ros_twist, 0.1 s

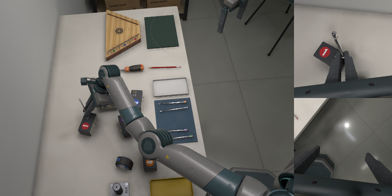R 721 -335 212, 0 0 -100, 0 -100 0, 128. L 858 443 73, 17 55 -82, 96 -29 0, 9. Camera 228 550 1126, 41 -30 -86, -64 -77 -4

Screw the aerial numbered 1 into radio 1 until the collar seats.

right_twist: {linear: {x: -0.001, y: -0.002, z: 0.000}, angular: {x: 0.00, y: 0.00, z: 0.00}}
right_gripper: {position: 0.128}
left_twist: {linear: {x: -0.008, y: 0.001, z: -0.004}, angular: {x: 0.01, y: -0.01, z: -0.99}}
left_gripper: {position: 0.000}
